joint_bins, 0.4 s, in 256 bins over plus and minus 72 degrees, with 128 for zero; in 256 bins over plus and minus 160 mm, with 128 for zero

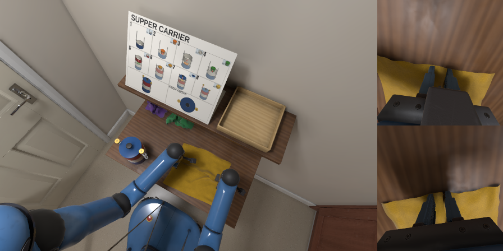R joints -6 7 96 0 -103 -85, 477 -172 13, 0 -1 -100, -100 -3 0, 24. L joints -17 8 94 0 -103 109, 468 93 13, 0 0 -100, 100 3 0, 25. Torso joints 692. Base. Camera 293 -51 1037, 36 17 -92, 47 -88 2

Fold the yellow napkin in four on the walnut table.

128 128 128 129 128 128 44 128 128 127 129 128 128 45 128 128 128 128
